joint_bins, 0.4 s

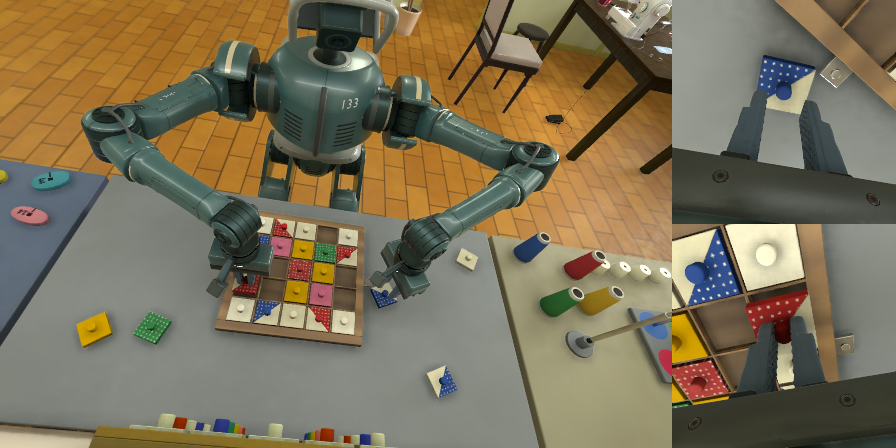R joints 97 29 -93 92 -84 90 63, 483 -106 56, 0 -1 -100, 0 -100 1, 13. L joints 111 47 -111 104 -77 82 -11, 456 215 57, 0 0 -100, -90 -43 0, 29. Torso joints 255. Base. Camera 766 7 704, -58 9 -81, -7 98 16

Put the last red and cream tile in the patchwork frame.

122 128 125 128 123 122 128 0 118 128 124 129 119 118 130 66 128 128 128 128
